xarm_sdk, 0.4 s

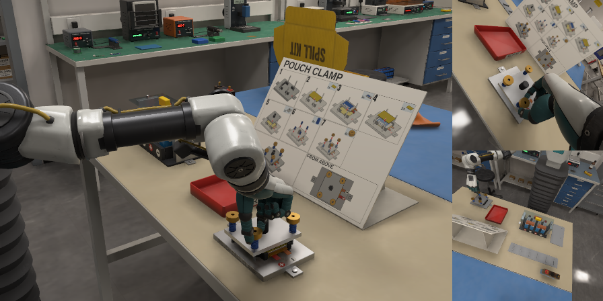R 458 -568 75, -1 0 -100, 91 42 0, 15, tips 16 25 125, 16 64 125, 7 45 69, -10 41 62, -21 40 56. Base. Camera 48 -1098 514, 50 77 -40, 83 -55 -1
arm.set_servo_cartesian([458.5, -567.6, 75.2, -179.7, -0.3, 115.0])
arm.set_gripper_position(133)
arm.move_thumb(16.3, 24.5, 124.9)
arm.move_index(15.5, 64.3, 125.4)
arm.move_middle(6.9, 44.9, 69.5)
arm.move_ring(-9.7, 41.5, 62.1)
arm.move_little(-21.0, 40.3, 56.1)
base.move(0.0, 0.0, 0.0)

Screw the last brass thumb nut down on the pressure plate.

arm.set_servo_cartesian([458.4, -567.4, 75.5, -179.7, -0.3, 115.0])
arm.set_gripper_position(102)
arm.move_thumb(-0.5, 28.7, 124.9)
arm.move_index(31.1, 61.3, 125.5)
arm.move_middle(6.9, 44.8, 68.8)
arm.move_ring(-9.7, 41.4, 61.7)
arm.move_little(-21.3, 40.4, 55.7)
